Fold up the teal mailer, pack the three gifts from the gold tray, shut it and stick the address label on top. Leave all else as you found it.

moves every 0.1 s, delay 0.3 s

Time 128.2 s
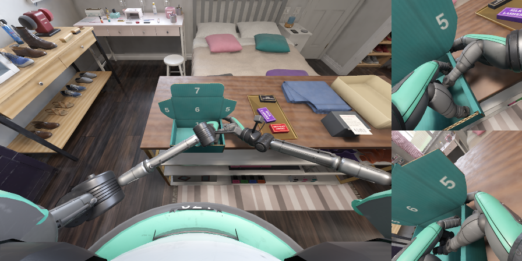C554 R524622345403522511516520597096t511490623i524606624m507607625r490541565l478539560e615568261 L526632334526597499495501400070t515496625i524411625m506410626r490460566l479461560e439596267 E500552

Rt501498500
Rt501499500 Li510497500
Rt501499500r500499506
R489502499t502499500 L509500497
R489507499r501499506 L509502498i509496500
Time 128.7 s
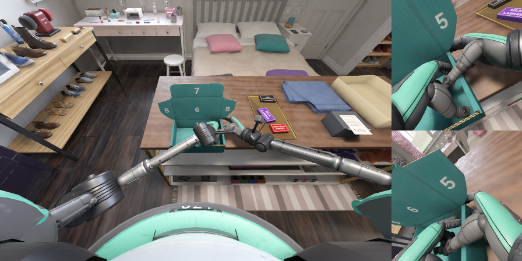C554 R524622345403522511515519597096t512488623i524606624m507607625r490540565l478539560e615568261 L526633334526597499495501400070t515496625i524412626m506410626r490460566l479461560e439596267 E500552

R489511499t502499500 L509502498
R489513499 L509501497i509496499
R488511498r500499507 L509501497
R489510497t497502501
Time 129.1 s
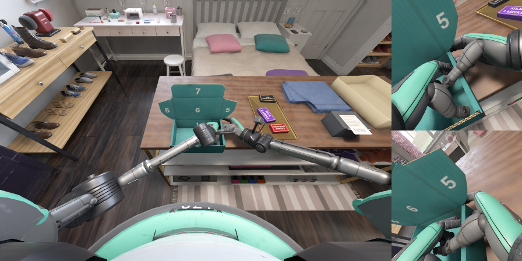C554 R524624345403522511515519597096t516487623i524606624m506607625r491540565l478539560e614568262 L526634334526597499495501400070t515496625i524411626m506410626r490460566l479461560e439596267 E500552

Rt495503501
Rt493503501r499501507
Rt492503501r499501508
Rt491504501
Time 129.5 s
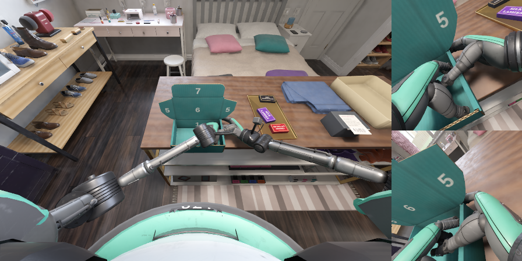C554 R524625346403522511515519597096t520486623i524606624m507607625r491539565l478539560e614568263 L526634335526597500495501400071t515496625i524410625m506410626r490460566l479461560e439596267 E500552

Rt489504501 L508500498
R490507497t489505501r499502508 L506500498
R492505498t488505501 L503499498
R494504498t487506501 L500499499
R496503499 L498498499i508500500
R497496501t487504500 L493494499i506500500
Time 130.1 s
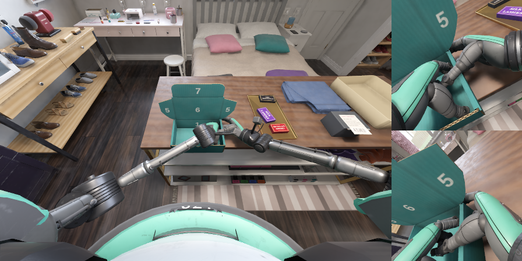C554 R524625346403523511515520597096t519486623i524606624m507607625r490539566l478539560e614568263 L526634334526596499494501400071t515496625i525409625m506410626r490460566l479461560e438596266 E500552

R499488504t487503500r500501505 L486489499i505502500
R508486506502496502500t490502499r500501504 L480489500501501501500i503502500
R521489506502491501500t501499500r500501499 L475493500504499504500i498501500
R531493506501488500500t507496500r500500497 L473498499506497507500i494501500
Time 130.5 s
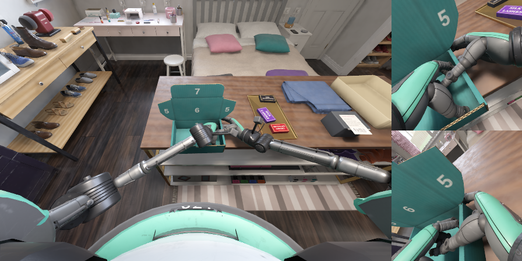C554 R524624346403522510515520597096t511490623i524606624m507607625r489540571l478539560e615567262 L523633333527596498492500400072t515496625i530408625m506410626r490460566l479461560e434596265 E500552

R535497504500487499500t509496500r500500496 L472501499506496508500i494501500e483498496
R536499503499486498500 L472503500506496509500i494501500e484497496
R535500501499485498500t503502501i500495501m500498500r501499496 L472502500507496509500e485498494
R526499488499490499500t501508502i500488502m500492500 L472502500507495509500e486498492
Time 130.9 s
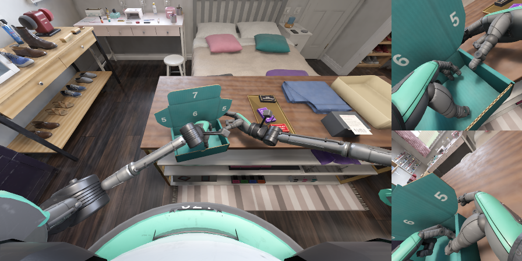C554 R534620348402521498502519598096t510489623i524606624m507607625r489541570l478539560e617553270 L512630333520598505495506400071t515496625i528410625m506411626r490460566l479461560e426595263 E500552

R515502470t501512501i500485501m500488500 L472503500507495508500e487498493
R510502459500499500500t500511501i500494501m500488500 L477503503505496507500
R508503457t500509500i500496500m500495500 L483504507504498505500
R508502459t500503500i500498500m500495500 L491503507502499503500
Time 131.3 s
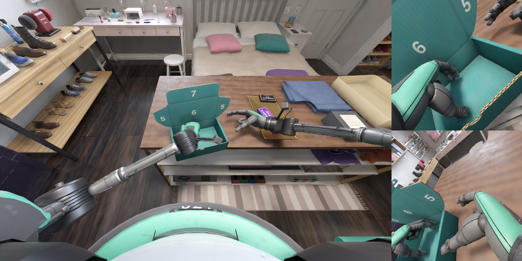C554 R547620343405523481486520597092t515493624i524598625m506602625r490540566l478539560e619548270 L499631333506598516500516401071t515496625i524410625m506411626r490460566l479461560e420594259 E500552

R508502460i500500499m500499500 L496502504m501499500
R503503468504499496500t500511500i500495500m500492499r500501499l500501498
R496503479510497492500t500499500i500501500m500499500r499500500l501500500 Lm500499500
R493504485513496490500t500511500i499493501m500494500r500500499l501500499
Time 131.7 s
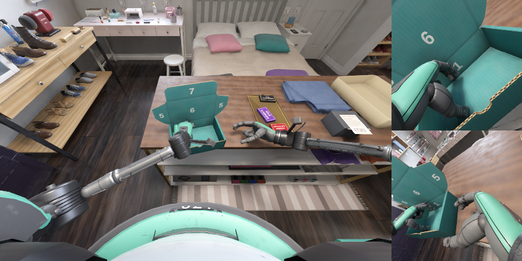C554 R551620325405523481486520597074t515503625i524591626m506592625r490540566l478539560e626545257 L493632336500598521502521402071t515496625i524410625m506411626r490460566l479461560e418593260 E500552

R493504486513496489500t500496500i500501500m500502501r500500501l500500501
R493503486513497489500m500501500
R493503485513497489500t500494499
R494504485513497489500
